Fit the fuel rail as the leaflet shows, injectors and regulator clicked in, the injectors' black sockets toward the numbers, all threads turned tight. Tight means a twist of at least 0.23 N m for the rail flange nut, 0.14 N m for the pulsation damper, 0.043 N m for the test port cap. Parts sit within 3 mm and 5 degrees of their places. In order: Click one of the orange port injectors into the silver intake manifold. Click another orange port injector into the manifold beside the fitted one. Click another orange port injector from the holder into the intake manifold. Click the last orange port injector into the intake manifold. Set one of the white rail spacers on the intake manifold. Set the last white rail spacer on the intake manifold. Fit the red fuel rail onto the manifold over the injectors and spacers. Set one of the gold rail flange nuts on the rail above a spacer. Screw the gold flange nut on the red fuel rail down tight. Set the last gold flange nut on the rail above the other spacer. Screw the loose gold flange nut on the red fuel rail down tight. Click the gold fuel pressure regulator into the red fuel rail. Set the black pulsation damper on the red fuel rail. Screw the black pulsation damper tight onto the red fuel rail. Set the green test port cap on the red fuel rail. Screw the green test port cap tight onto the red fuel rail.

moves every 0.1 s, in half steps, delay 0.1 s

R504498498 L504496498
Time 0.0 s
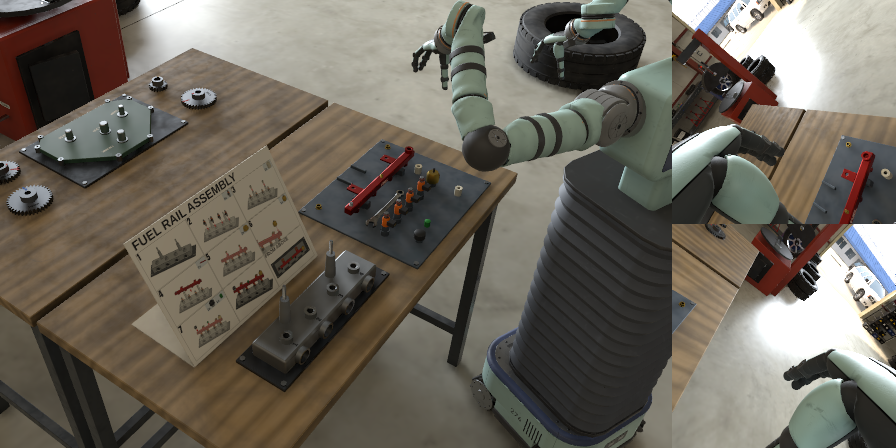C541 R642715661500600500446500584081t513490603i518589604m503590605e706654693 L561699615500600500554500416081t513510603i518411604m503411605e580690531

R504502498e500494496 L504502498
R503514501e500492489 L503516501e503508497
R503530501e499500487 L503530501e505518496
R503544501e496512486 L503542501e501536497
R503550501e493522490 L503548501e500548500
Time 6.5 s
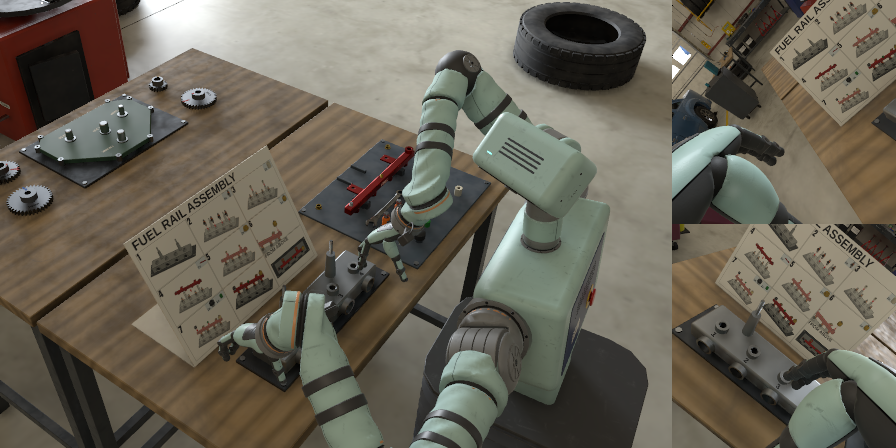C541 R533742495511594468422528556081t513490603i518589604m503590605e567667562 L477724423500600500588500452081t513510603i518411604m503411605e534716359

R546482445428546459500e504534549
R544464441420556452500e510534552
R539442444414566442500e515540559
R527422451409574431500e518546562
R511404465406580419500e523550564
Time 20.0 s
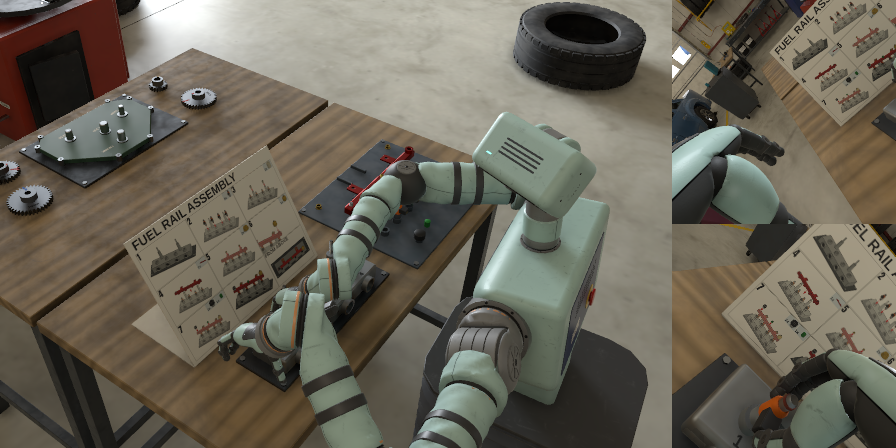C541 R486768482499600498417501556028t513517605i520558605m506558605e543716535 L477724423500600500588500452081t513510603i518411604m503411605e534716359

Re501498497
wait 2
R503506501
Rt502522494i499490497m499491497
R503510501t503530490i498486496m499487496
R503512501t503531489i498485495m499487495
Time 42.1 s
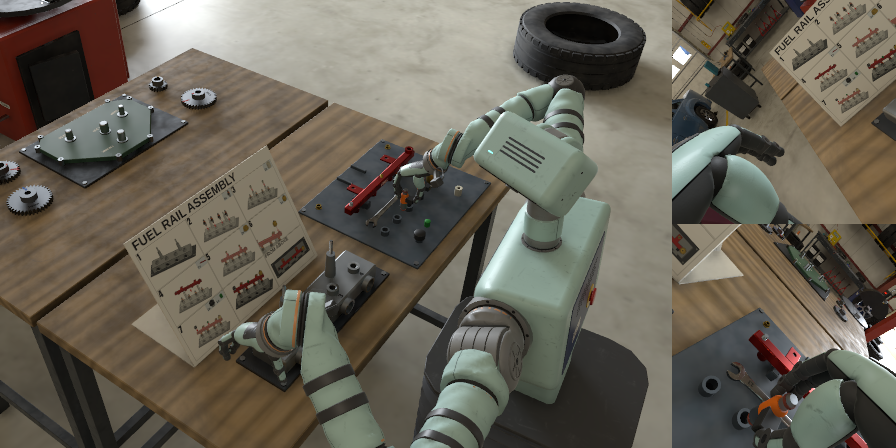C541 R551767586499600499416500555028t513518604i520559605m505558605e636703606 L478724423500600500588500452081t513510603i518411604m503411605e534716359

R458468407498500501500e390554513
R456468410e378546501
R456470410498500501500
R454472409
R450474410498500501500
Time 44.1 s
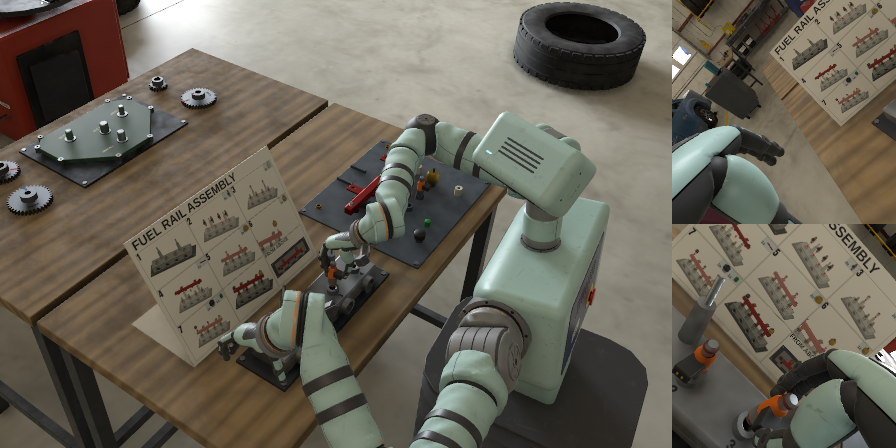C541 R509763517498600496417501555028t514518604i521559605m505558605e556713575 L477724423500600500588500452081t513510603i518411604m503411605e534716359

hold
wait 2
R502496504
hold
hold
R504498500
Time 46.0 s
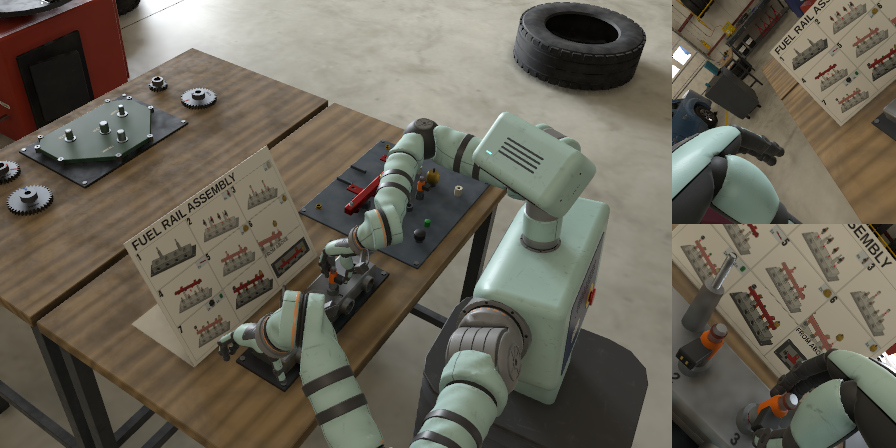C541 R509768517501600499416501554028t514518604i521559605m505558605e556716575 L477724423500600500588500452081t513510603i518411604m503411605e534716359

R504508500
R503510501
hold
hold
R503510501t502521494i498491498m499491497
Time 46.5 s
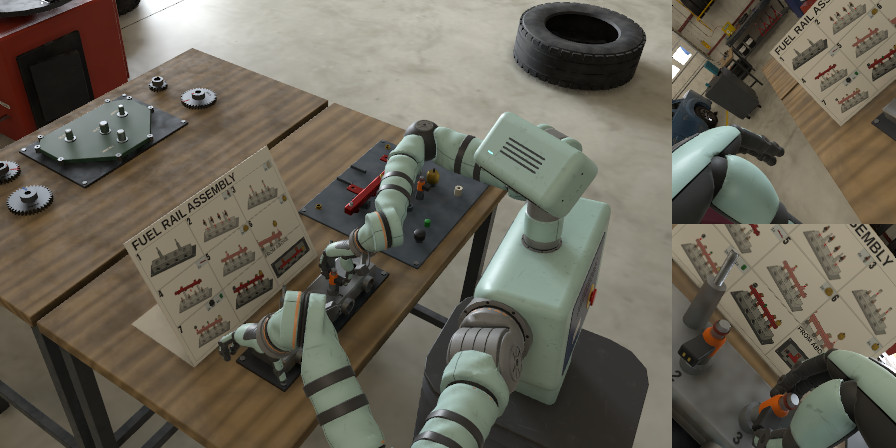C541 R510768517500600499416500554028t514518604i521558605m505558605e556717575 L478724423500600500588500452081t513510603i518411604m503411605e534716359

R503514501t503529490i498487496m499487495
R503516501t503530489
R503518501t502530489i498486496m500486495
R503520501
R502522504
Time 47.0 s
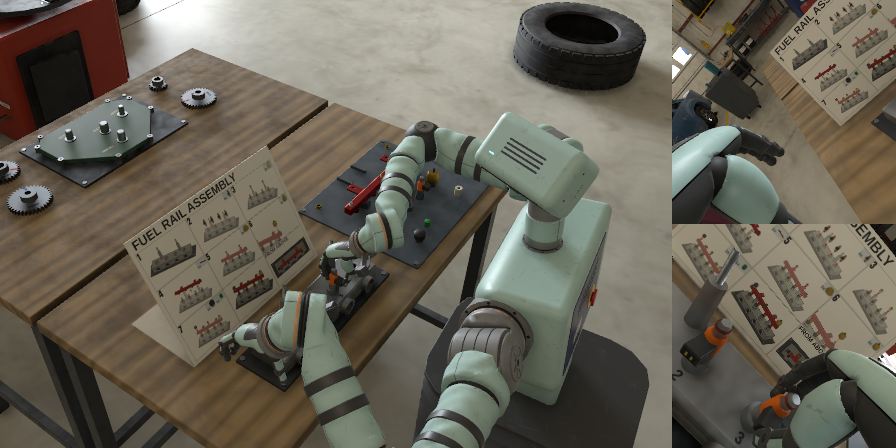C541 R509769517499600499416500554026t514519604i521558604m504558604e556717575 L478724423500600500588500452081t513510603i518411604m503411605e534716359

hold
hold
hold
R504508500t501523494i498490498m500490497e500514500
R504498500500500500500t500508498i499497499m500496499e499506498
Rt500499500i500500499m500500499
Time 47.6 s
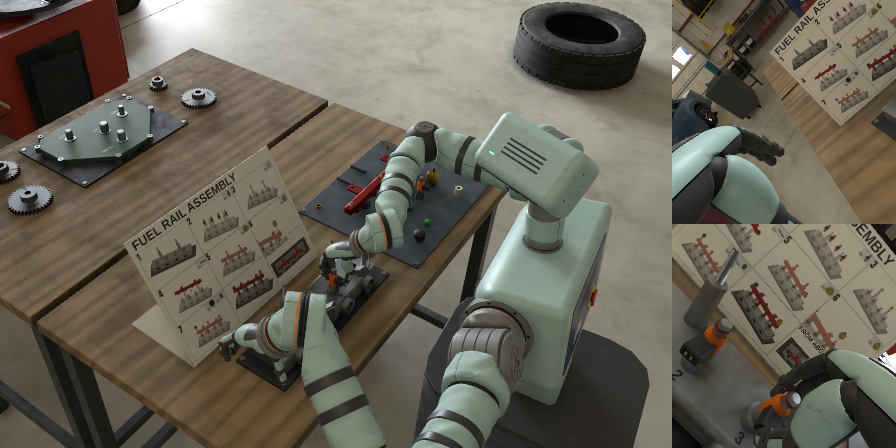C541 R510769517500600499416500554027t514519604i521558605m504558605e556718575 L478724423500600500588500452081t513510603i518411604m503411605e534716359

R504500500t500499500i500501500m500501500
Rt500499500i500501500m500502500
Rt500498500i500502500m500502500
R504498500t500497500i500503500m500503500
R503490501t500492500i500510500m501510500
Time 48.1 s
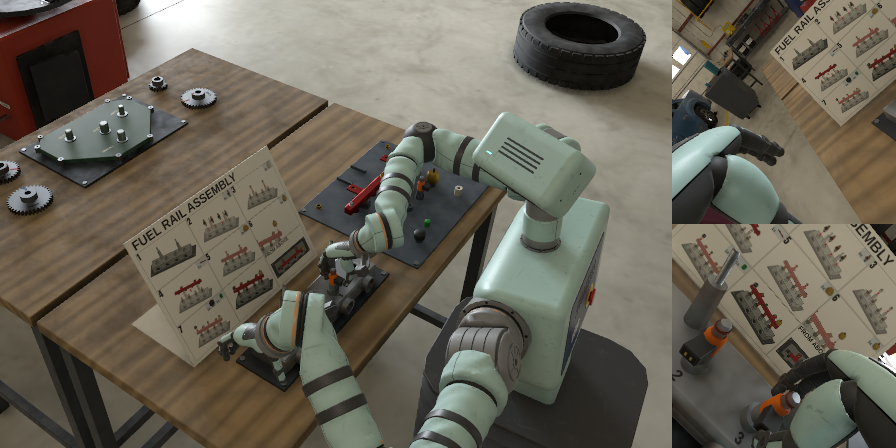C541 R510769517499600499416500554032t513516604i521561604m504560605e556718575 L477724423500600500588500452081t513510603i518411604m503411605e534716359

R503480501t500492500i499512500m501511500
R503470501i499507500m501508500
R503462501
R506448504i500500501
R509436511
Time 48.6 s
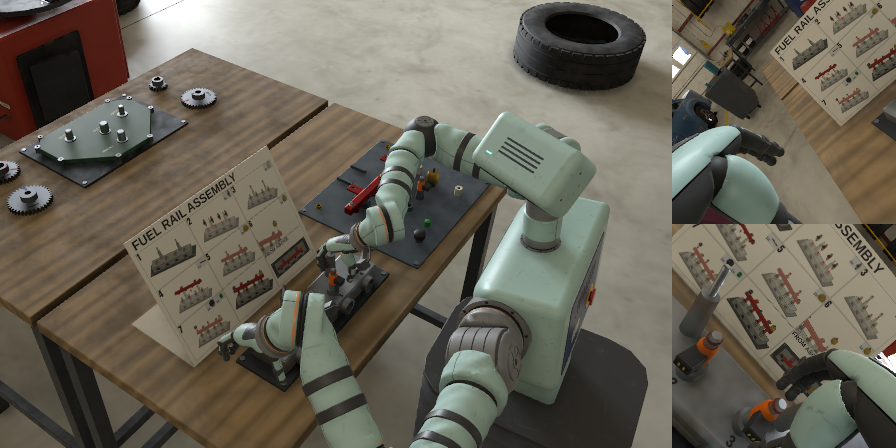C541 R510763517499600499416500554051t513508604i520572605m505571605e556713575 L477724423500600500588500452081t513510603i518411604m503411605e534716359

R521428532t499500500
R532430554e542460547
R542446571e556478559
R549468583e572488569
R552484591e580504570
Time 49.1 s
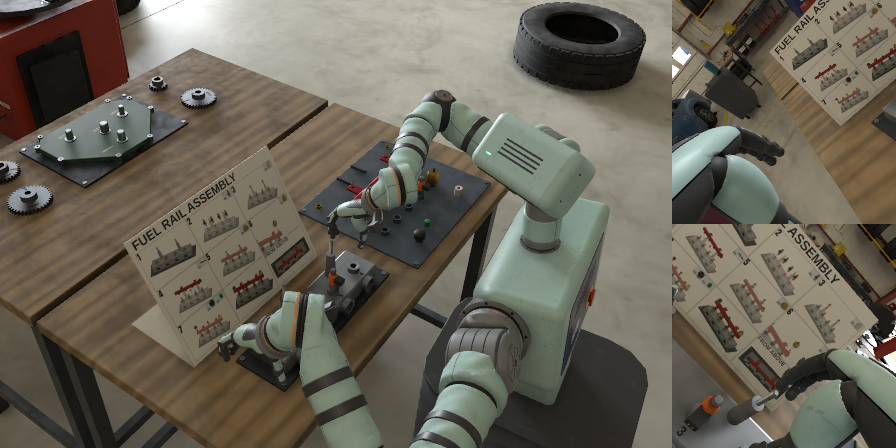C541 R516747528499600499416500554052t513507604i520572606m505572605e565702585 L477724423500600500588500452081t513510603i518411604m503411605e534716359

R555498592e589520570
R554508590502502499500e592528562
R552512591
R552518591
R553520588
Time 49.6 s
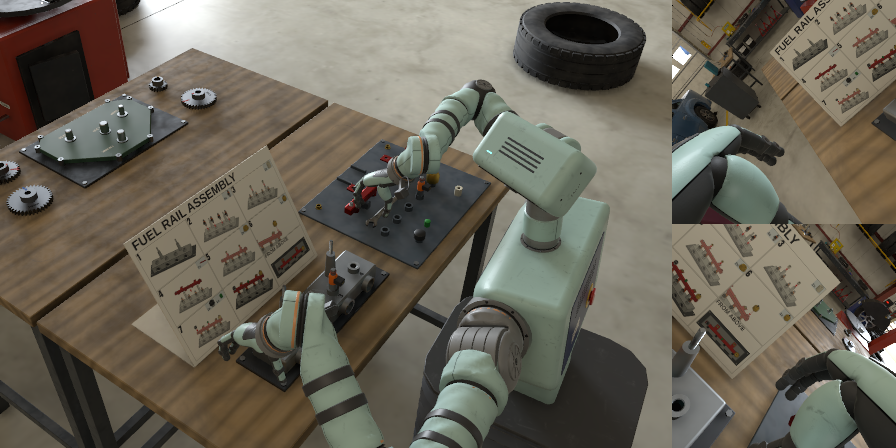C541 R530746552499600499416499554052t512507604i520572606m505572605e591706603 L477724423500600500588500452081t513510603i518411604m503411605e534716359

R553522588
R552524589
R551526587
R550526585
R549528583
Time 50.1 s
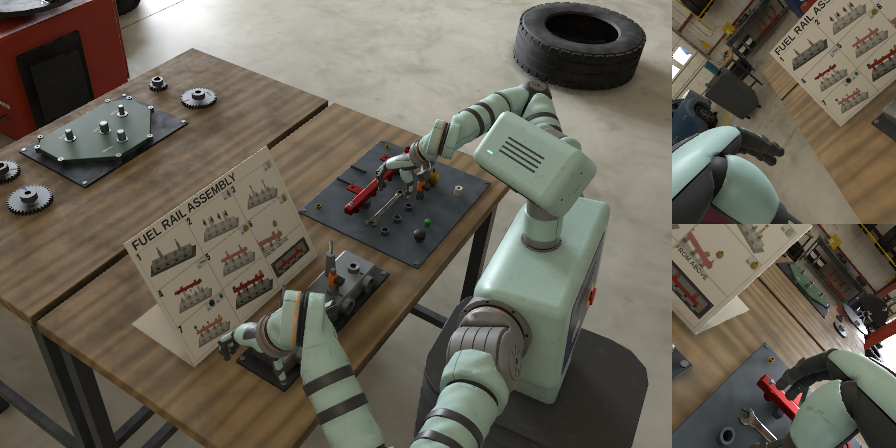C541 R544753577499600499416500554052t512507604i520572606m505572605e625709609 L478724423500600500588500452081t513510603i518411604m503411605e534716359

R549530583
R549532583
R549532583
R548532580
R545532574
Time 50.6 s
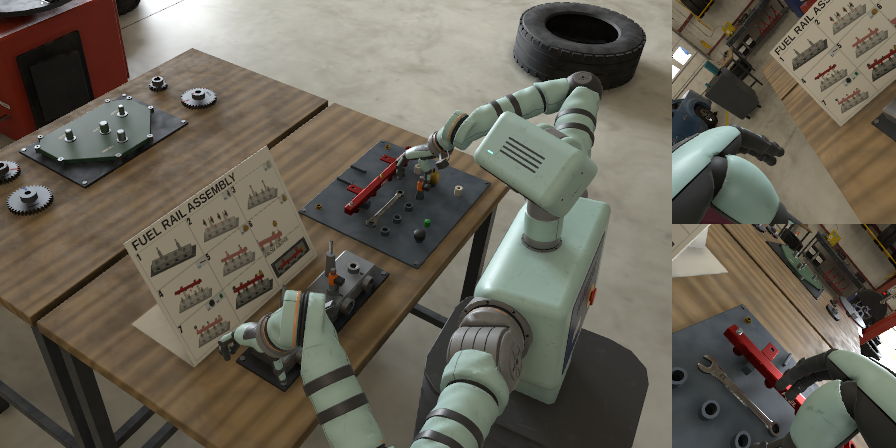C541 R557763600499600500416500554052t512507604i520572606m505572605e647697601 L478724423500600500588500452081t513510603i518411604m503411605e534716359

R538528562502502499500
R530526548
R520528531
R512528517
R505526507
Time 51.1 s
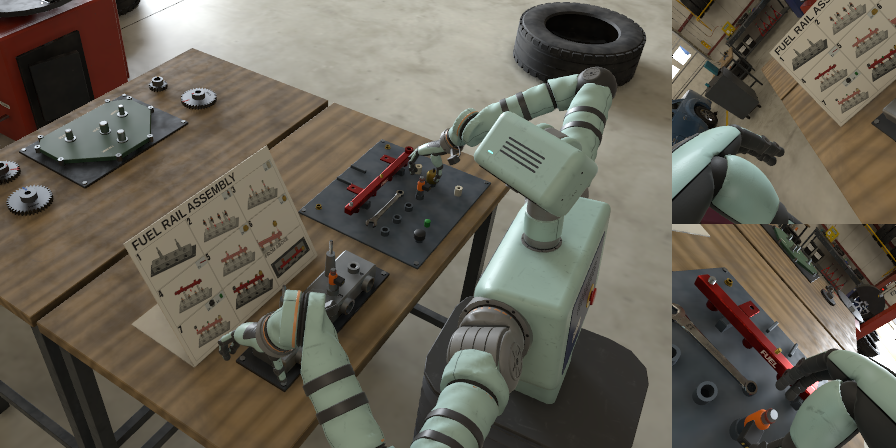C541 R566772616500600500416500555052t512507604i520572606m505572605e651693598 L478724423500600500588500452081t513510603i518411604m503411605e534716359

R503522501
R502518499
R502514499
R502510499
R502508499
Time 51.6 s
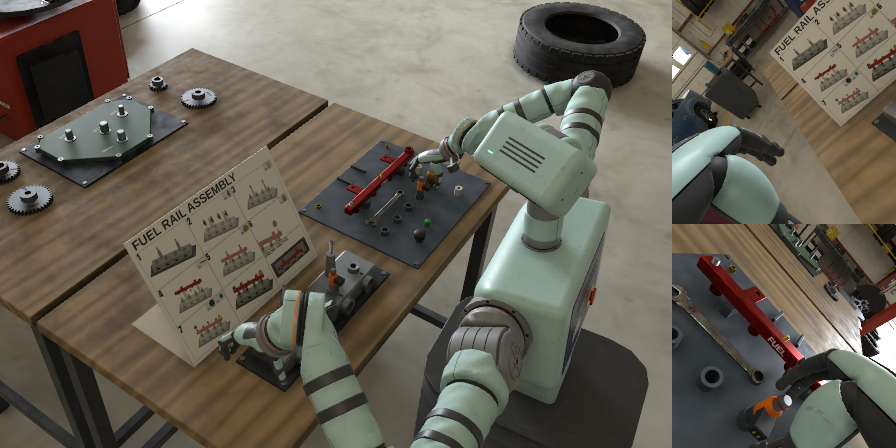C541 R566778617500600500416500555052t512507604i520572606m505572605e650697600 L478724423500600500588500452081t513510603i518411604m503411605e534716359

hold
hold
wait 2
R501498497
hold
R501498497
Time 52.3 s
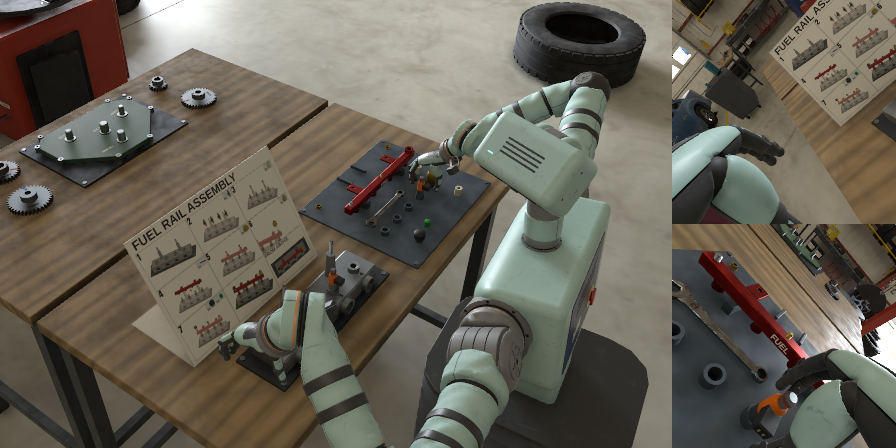C541 R566779617500600500417500555052t512507604i520572606m505572605e650698600 L478724423500600500588500452081t513510603i518411604m503411605e534716359

hold
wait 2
R500496500t500506501i500496500m500495501
hold
R501496497t500506500i500496500m500495500
Rt500504500i500495500m500495500
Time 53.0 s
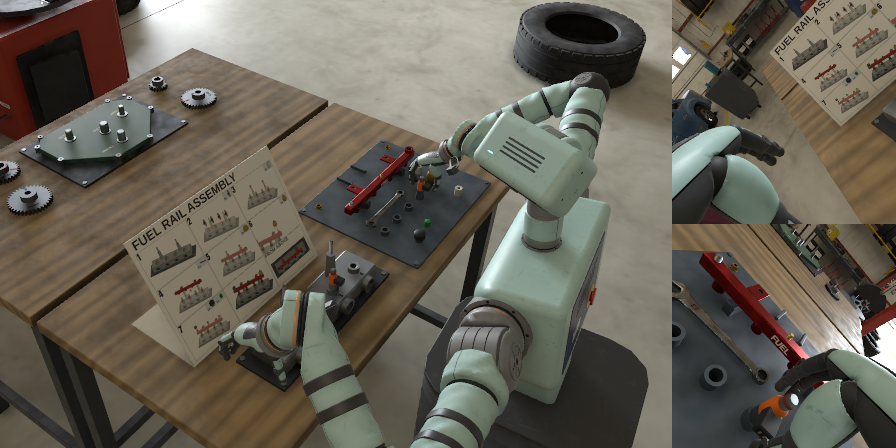C541 R566779617500600500416500555045t513511605i520569606m505568606e650698600 L478724423500600500588500452081t513510603i518411604m503411605e534716359

Rt500504500i500495500m500495500
Rt500504500i500495500m500495500
Rt500504500i500494500m500495500
Rt500504500i500494500m500495500
Rt500499500i500494500m500499500
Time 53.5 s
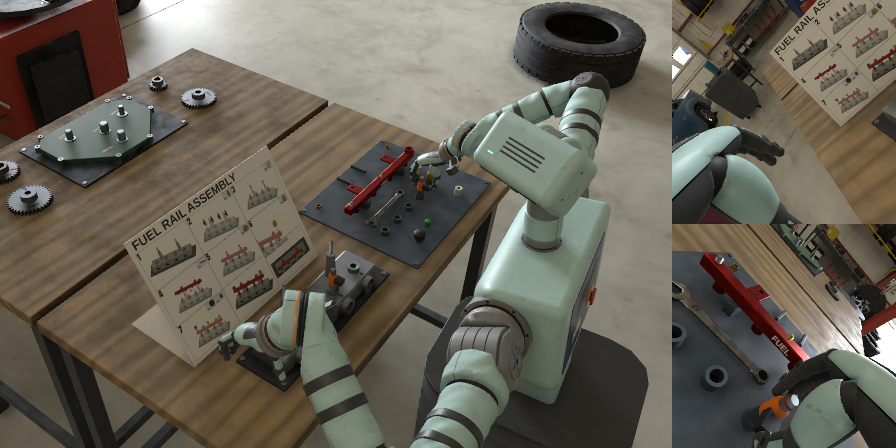C541 R566779617500600500416500555032t513517605i520562606m505561606e650698600 L478724423500600500588500452081t513510603i518411604m503411605e534716359

Rt500501500i500498500m500499500
Rt501508498i499497499m500496498
Rt501514497i499495498m500494498
hold
Ri499494499
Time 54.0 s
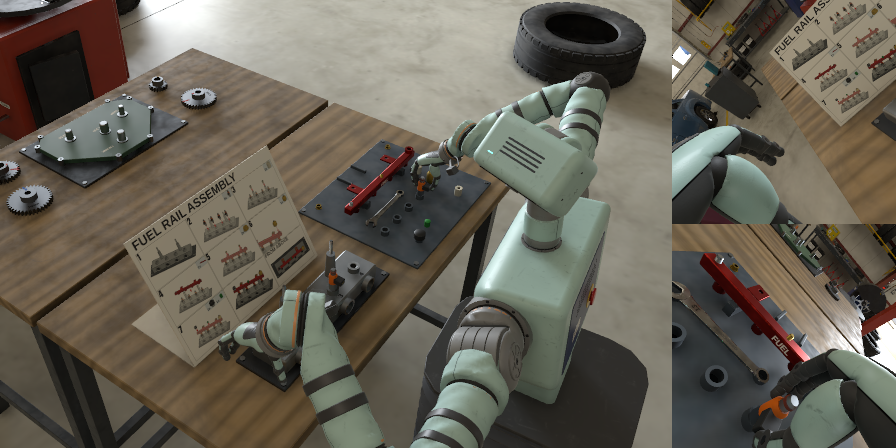C541 R566779617500600500417500555029t513518604i520559605m505559605e650698600 L478724423500600500588500452081t513510603i518411604m503411605e534716359

Rm500494498
hold
hold
R502492499
R502484499
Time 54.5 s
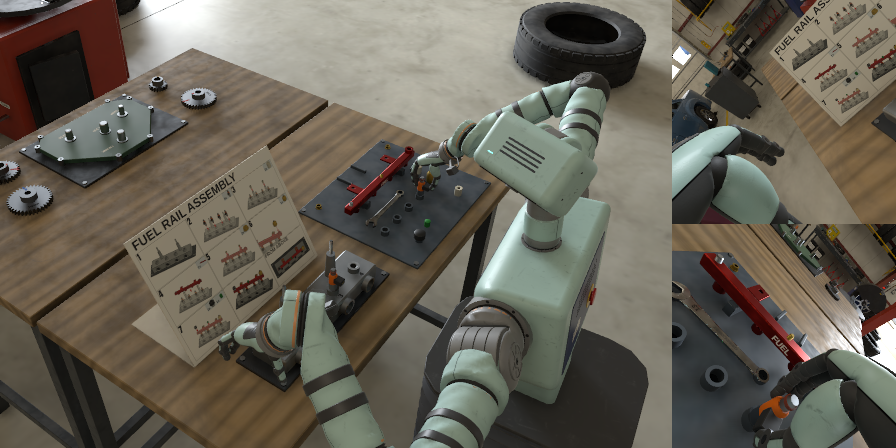C541 R566779617500600500417500555029t513518604i520559606m505559605e650698600 L478724423500600500588500452081t513510603i518411604m503411605e534716359

R502478499
R502476499
R497472493
R492470482
R483470466t500514497i499493498m500493498
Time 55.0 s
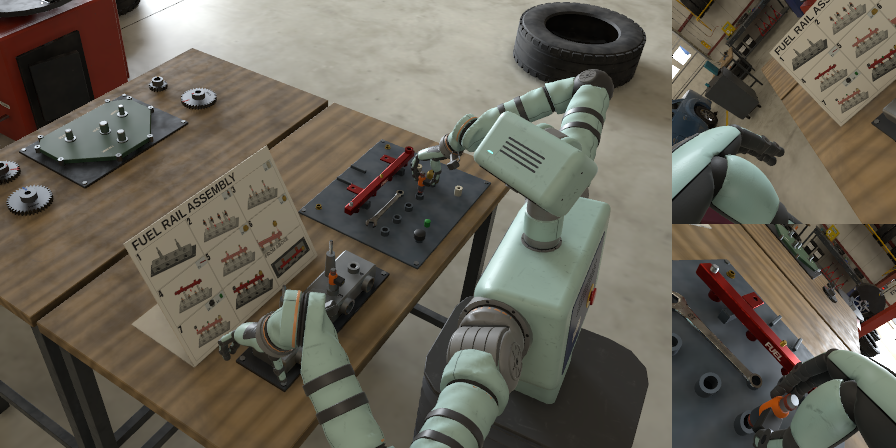C541 R566774616500600500416500555029t513518604i520559606m505559605e651695599 L478724423500600500588500452081t513510603i518411604m503411605e534716359

R474472450t501515497i499492498
R463474431t501517496m500492498
R456474414
R451476408498500501500i499492498
R449478409e432556534
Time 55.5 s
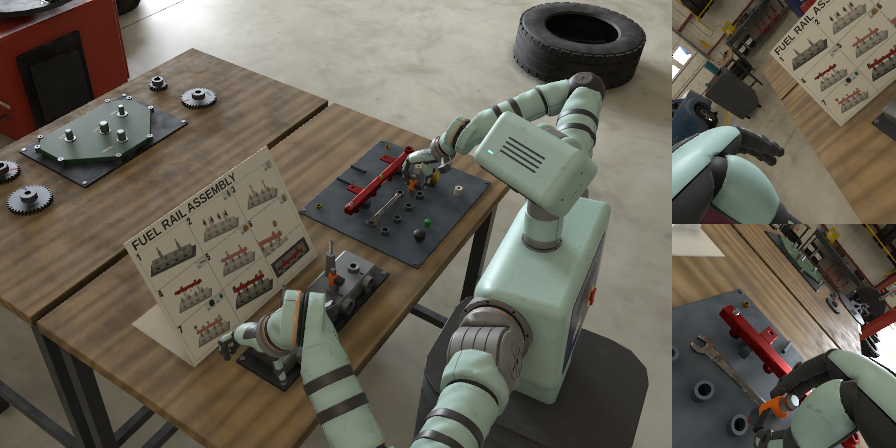C541 R557767600500600500417500555028t512518604i520558605m505559605e646700602 L478724423500600500588500452081t513510603i518411604m503411605e534716359

R451482408
R450482406500498500500
R451482408
R451484408
R451486408498500501500
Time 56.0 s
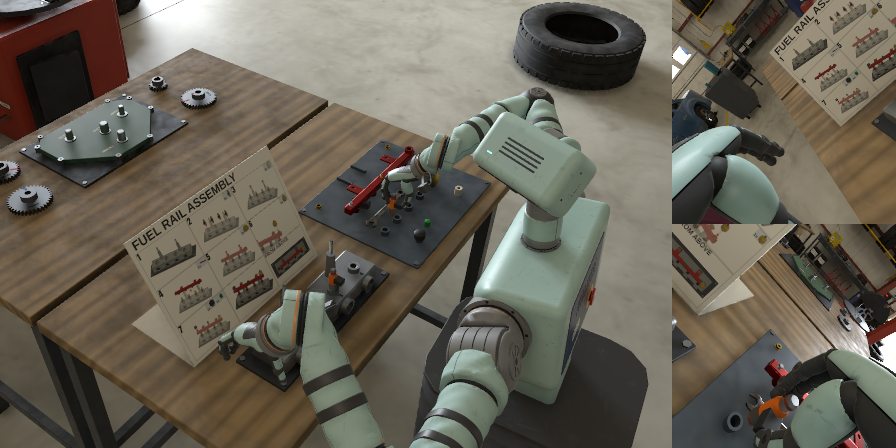C541 R543763575500600500416500555028t512518604i520558605m505559605e621715609 L477724423500600500588500452081t513510603i518411604m503411605e534716359

R450488406
R450488406
R452488410
R457492416
R464496426
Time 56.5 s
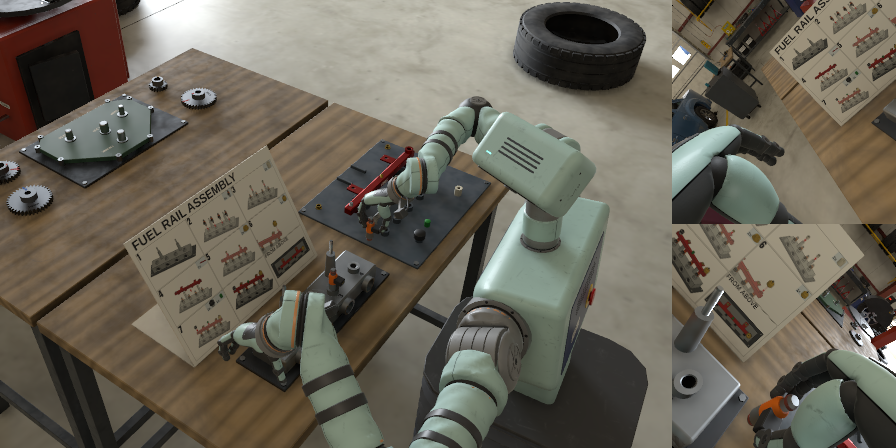C541 R528760549500600499416500555028t512518604i520558605m505559605e586717602 L477724423500600500588500452081t513510603i518411604m503411605e534716359

R471500443
R480504459
R490510478
R499512494
R503508501
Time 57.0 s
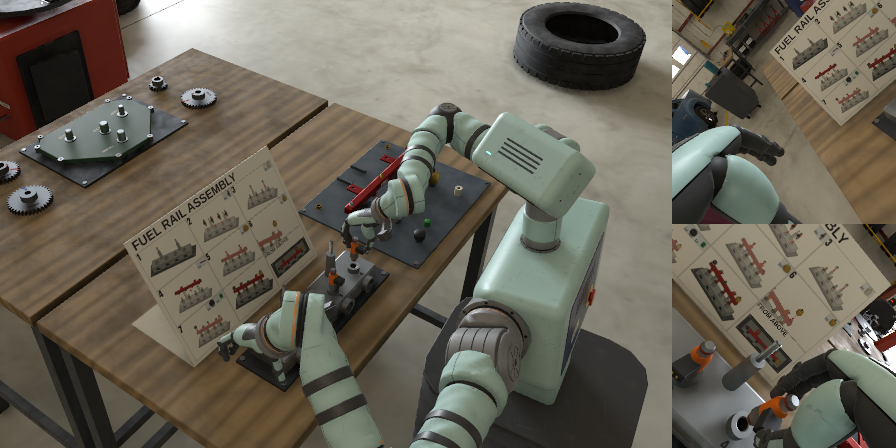C541 R520761534500600499416500555028t512518604i520558605m505559605e570716591 L477724423500600500588500452081t513510603i518411604m503411605e534716359

hold
hold
hold
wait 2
R505496502
hold
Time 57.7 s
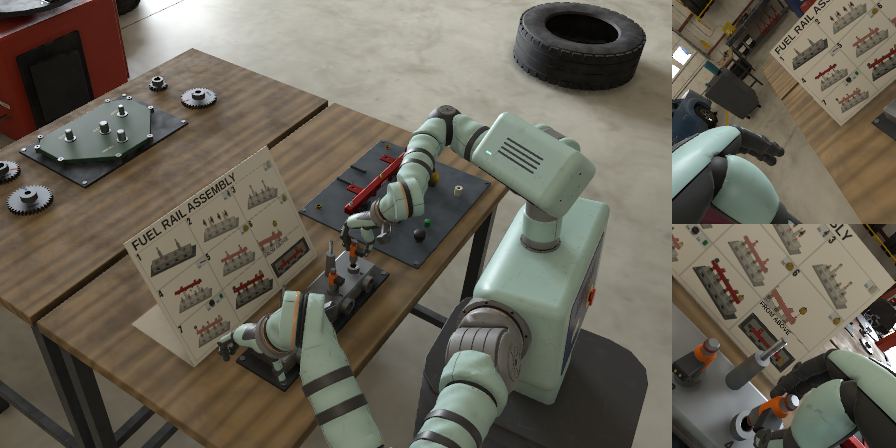C541 R520763534500600499416500555028t512518604i520558605m505559605e570717591 L477724423500600500588500452081t513510603i518411604m503411605e534716359

hold
R503498501
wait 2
R503500501502500499500
R503504501503502497500
R502506499
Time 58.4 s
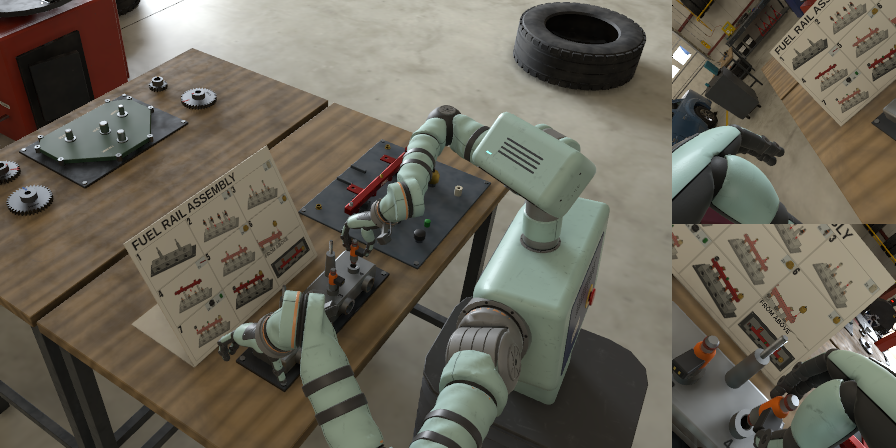C541 R521763535500600500416500555028t512518604i520558605m505559605e570717591 L477724423500600500588500452081t513510603i518411604m503411605e534716359

R502508499e498516496
R503508501
R503508501
R504508500
R503506501
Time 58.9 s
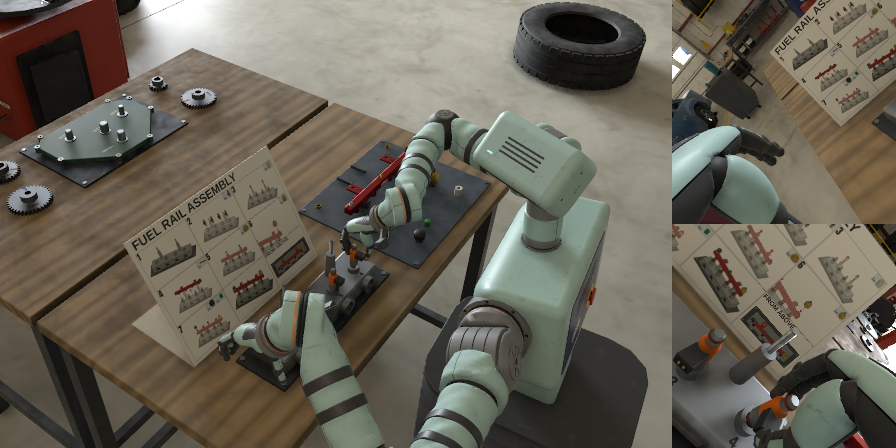C541 R521766535501600500417501555028t512518604i520558605m505559605e569720590 L477724423500600500588500452081t513510603i518411604m503411605e534716359

R503508501
R503508501
R503508501
R503510501
hold
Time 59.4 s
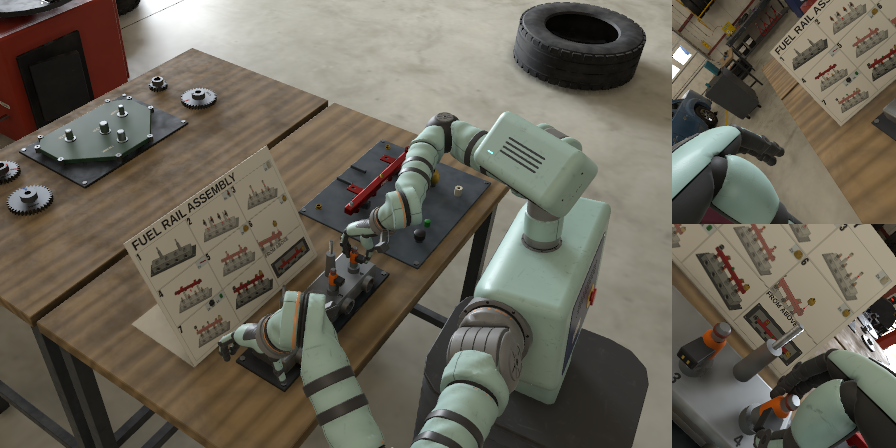C541 R521768534501600500417501555028t512518604i520558605m505559605e570721590 L478724423500600500588500452081t513510603i518411604m503411605e534716359

hold
R503510501t503520495i499491498m500491497
R503514501t504529490i498487496m500487495
R503516503t504530489
R503518503t503530489i498487496m500487495
R503522503
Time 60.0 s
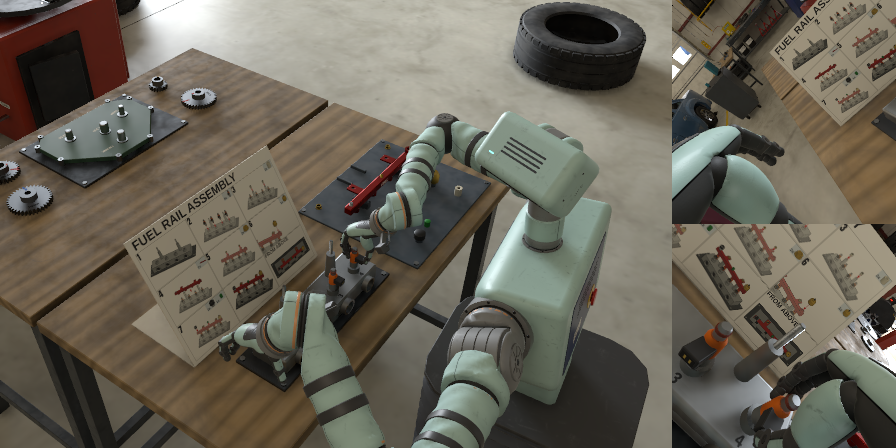C541 R521769534500600501417500555027t513518604i520557605m505558604e570722590 L478724423500600500588500452081t513510603i518411604m503411605e534716359

R502522504
R502522504
hold
R503520501
hold
Rt502523494i498490498m499490498
R503508501t501508498i499497499m500496499
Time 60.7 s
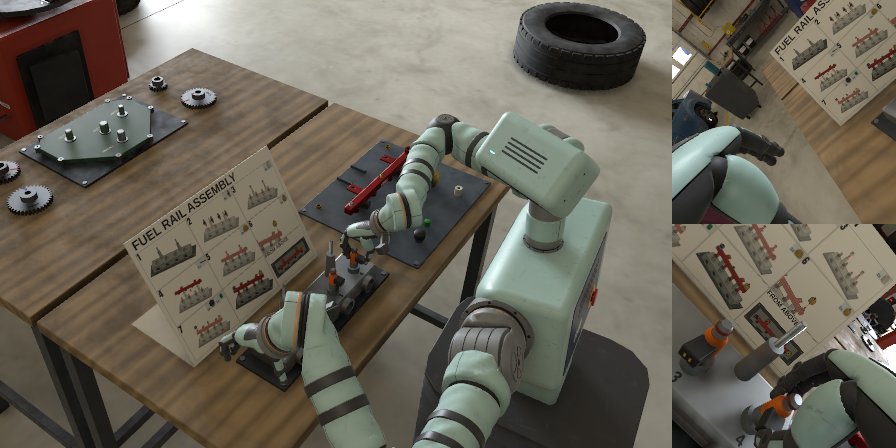C541 R521769534500600500417500555027t512518604i520557605m505559604e570723590 L478724423500600500588500452081t513510603i518411604m503411605e534716359

R503498501500500500500t500499500i500501500m500501500
R503498501i500501500
Rt500499500i500502500m500502500
Rt500499500i500502500m500503500
Rt500498500i500503500m501504500
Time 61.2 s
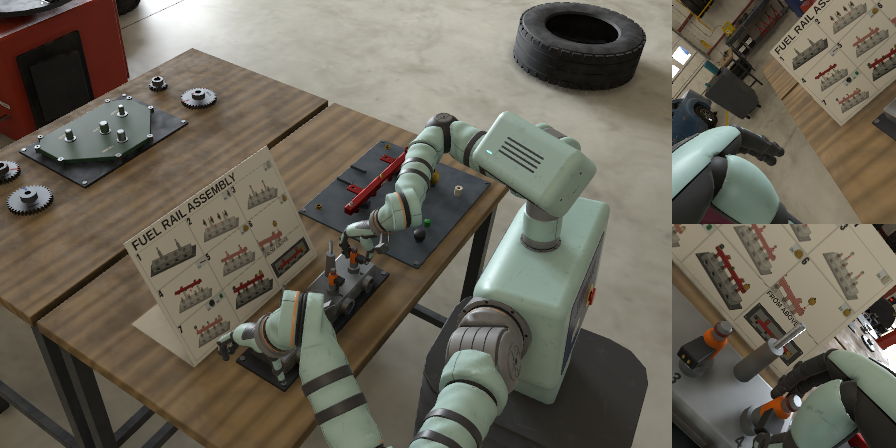C541 R520769534500600500417500555032t512515604i520559605m505560604e569722590 L477724423500600500588500452081t513510603i518411604m503411605e534716359

Re500510500
Ri500503500m500501500e502534499
Rt501500500e505558496
Rm500501501e508568492
R503494501i500501501m500501501e507552491
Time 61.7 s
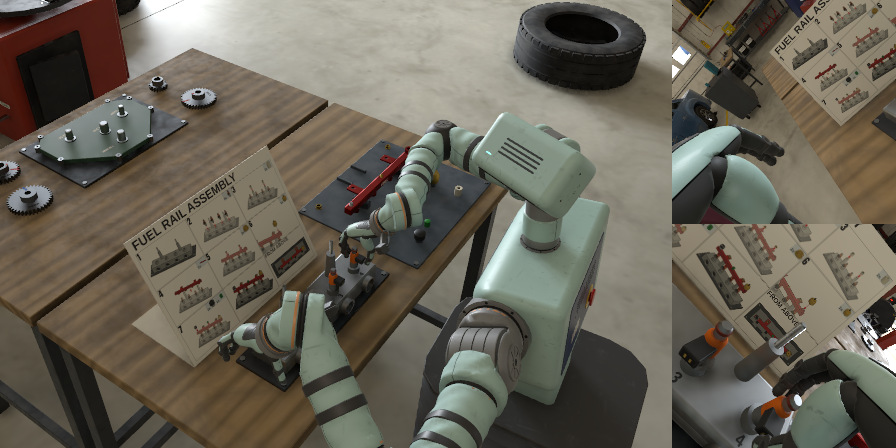C541 R521769534500600500417500555037t512514604i520563605m505564604e570728590 L477724423500600500588500452081t513510603i518411604m503411605e534716359

R503488501t500500501e500518496
R504478500i500501500e496490500
R503470501e494476501
R507464510500496500500e506478508
R519468529500490500500e531494526
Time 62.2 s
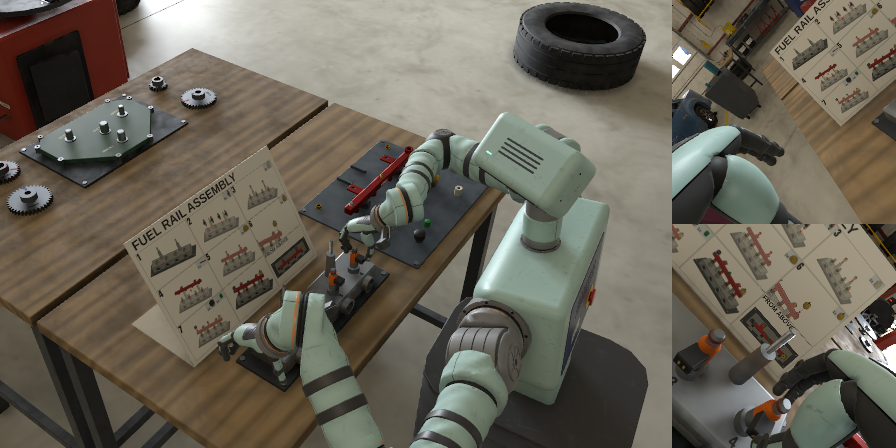C541 R521765535500600501417500555038t513514605i520564605m505565605e570731589 L477724423500600500588500452081t513510603i518411604m503411605e534716359

R532476554500484500500e560516542
R545488574500478500500e592540552
R552496584500476500500e616550550
R555502587500476500500e629548540
R558506584502474499500e635540531
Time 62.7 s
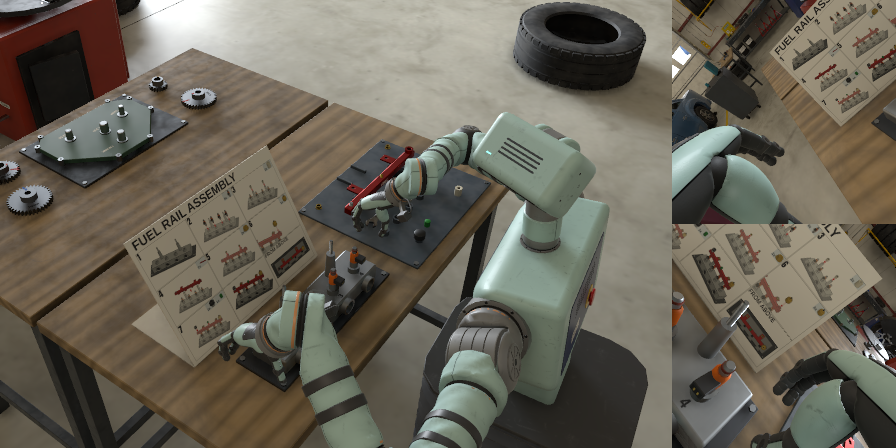C541 R529760550500600500409500541038t513514605i520565605m505565605e590737601 L477724423500600500588500452081t513510603i518411604m503411605e534716359

R560508583502474499500e637528519
R560510583502474499500e638520507
R560512583502474499500e635514496
R562512582500474500500e625512483
R563514580500474500500e611516474
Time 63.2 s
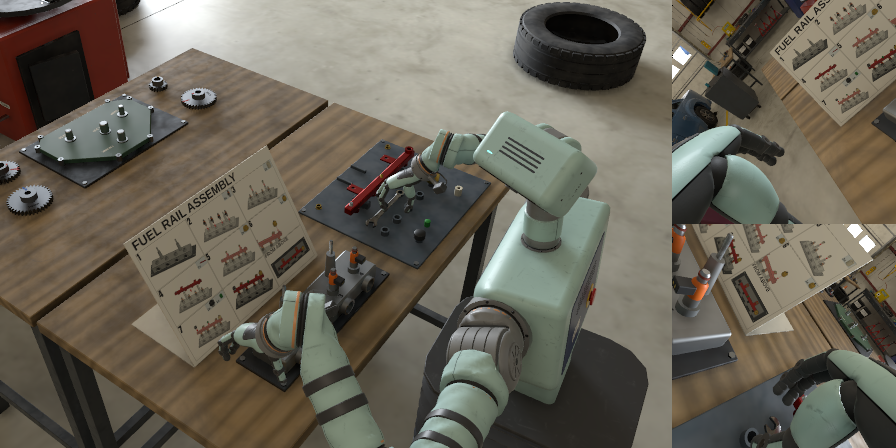C541 R545763573500600500401500517038t513514605i520565605m505565605e628744605 L477724423500600500588500452081t513510603i518411604m503411605e534716359

R565514579502474499500e595522467
R567516578502474499500e575534461
R566518576502474499500e557538460
R567520573502474499500e544530466
R569520573501474497500e536520471
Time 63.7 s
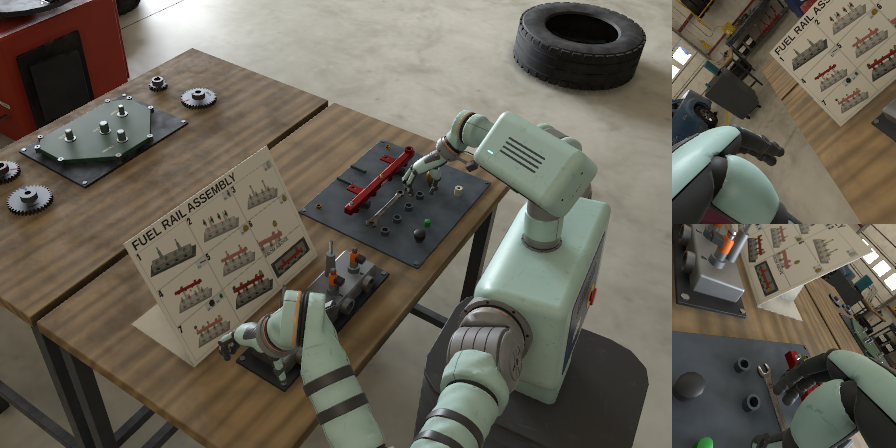C541 R563767595499600500400499492038t513514605i520565605m505565605e653752595 L478724423500600500588500452081t513510603i518411604m503411605e534716359

R568522571501474497500
R567526569502476499500
R565530563500476500500
R560530557499478498500e506506493
R550528544501480497500e498508496
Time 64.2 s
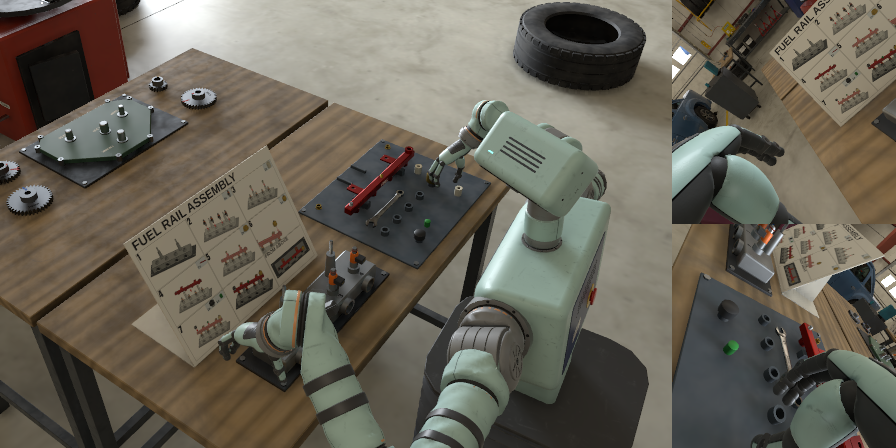C541 R581774615499600500405499469038t513514605i520565605m505565605e661755589 L478724423500600500588500452081t513510603i518411604m503411605e534716359

R538528532501484497500
R527528521501488497500
R518526512501490497500
R511524504
R503520501500498500500
